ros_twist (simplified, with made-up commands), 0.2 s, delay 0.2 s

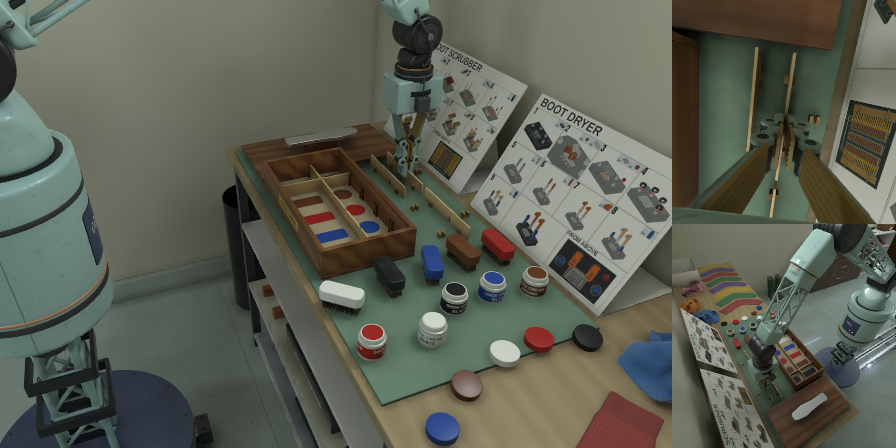R 884 64 846, 0 0 -100, 100 -1 0, 3. Base. Camera 229 -1028 1525, 32 76 -56, 92 -39 0

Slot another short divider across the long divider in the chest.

twist: {linear: {x: -0.020, y: -0.008, z: 0.112}, angular: {x: 0.00, y: 0.00, z: -0.42}}
gripper: {position: 0.000}
cmd_vel: {linear: {x: 0.000, y: 0.000}, angular: {z: 0.00}}
